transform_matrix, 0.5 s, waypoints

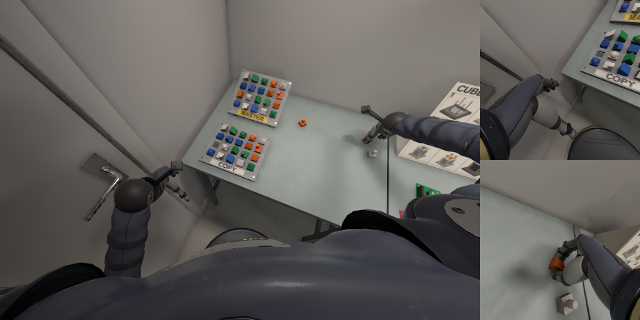R 466 -659 20, 0 0 -100, 53 -85 0, 25, tips 15 26 125, 24 67 126, 7 66 126, -10 40 66, -21 39 60. L 355 154 93, -5 -32 -94, -91 -37 17, 96, tips 15 12 123, 21 -106 124, 4 -106 125, -13 -107 122, -28 -104 102. Base. Camera 114 -11 652, 47 -8 -88, -17 -99 0
right matrix: 0.848 0.530 0.002 0.466 0.530 -0.848 0.001 -0.659 0.002 0.000 -1.000 0.020; gripper: 0.025; thumb: 0.015 0.026 0.125; index: 0.024 0.067 0.126; middle: 0.007 0.066 0.126; ring: -0.010 0.040 0.066; little: -0.021 0.039 0.060
left matrix: 0.401 -0.915 -0.047 0.355 -0.872 -0.366 -0.324 0.154 0.279 0.171 -0.945 0.093; gripper: 0.096; thumb: 0.015 0.012 0.123; index: 0.021 -0.106 0.124; middle: 0.004 -0.106 0.125; ring: -0.013 -0.107 0.122; little: -0.028 -0.104 0.102
base: 0.000 0.000 0.000

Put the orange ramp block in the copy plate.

right matrix: 0.848 0.530 0.002 0.466 0.530 -0.848 0.001 -0.659 0.002 0.000 -1.000 0.042; gripper: 0.008; thumb: 0.016 0.045 0.119; index: 0.023 0.058 0.123; middle: 0.006 0.058 0.122; ring: -0.010 0.040 0.061; little: -0.020 0.040 0.055
left matrix: 0.402 -0.915 -0.047 0.355 -0.872 -0.366 -0.324 0.154 0.279 0.171 -0.945 0.093
